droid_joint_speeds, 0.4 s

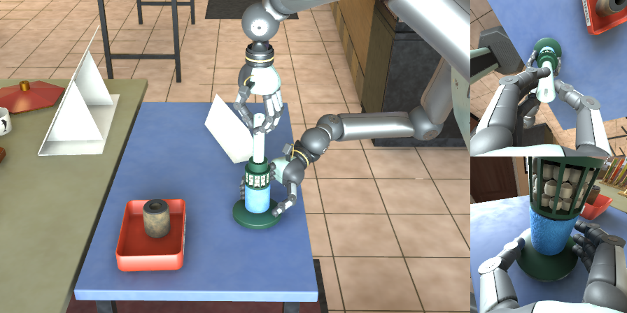R joints 3 21 -18 103 -43 -11 100, 541 0 38, 51 81 -30, 86 -48 19, 81, tips 0 -50 145, 23 49 147, 0 49 147, -23 49 146. L joints 132 1 -131 89 -51 43 -21, 552 10 254, 0 -1 -100, 95 -31 1, 19, tips 0 16 144, 23 -6 143, 0 -22 147, -23 -6 142. Torso joints 697. Base. Camera 428 1065 822, 14 -84 -52, -99 -16 0

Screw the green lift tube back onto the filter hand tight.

[0.00, 0.00, 0.00, -0.01, 0.00, 0.01, -0.01, 0.34, 0.000, 0.000, 0.000, 0.000, 0.000, 0.000, 0.000, 0.000, 0.000, 0.000, -0.003, 0.000, 0.00, -0.01, 0.00, 0.01, 0.01, -0.01, -2.03, 0.96, 0.000, 0.016, 0.009, 0.000, -0.005, 0.004, 0.000, -0.012, 0.006, 0.000, -0.005, 0.004, 0.004, 0.000, 0.000, 0.000]
